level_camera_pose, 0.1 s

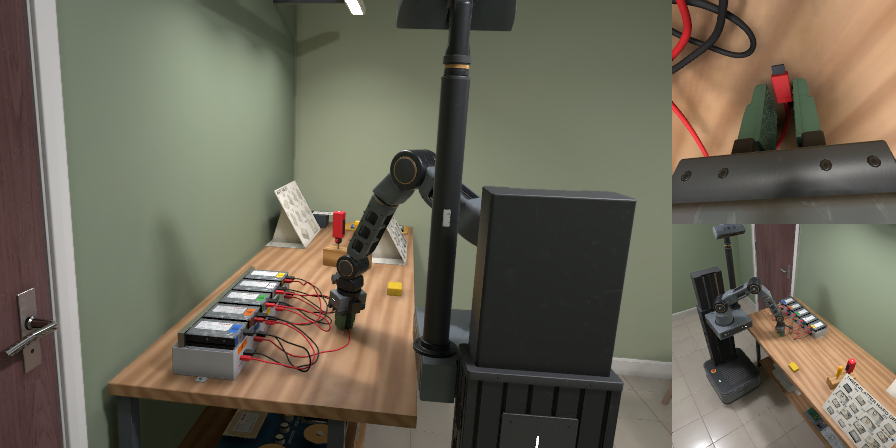R 42 583 1404, -9 99 14, 84 0 54, 19. Base. Camera 598, 1 20 98, 100 -3 0
R511646601491599514584500554019 B500500500

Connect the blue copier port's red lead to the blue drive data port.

R511646601491598515584500554000
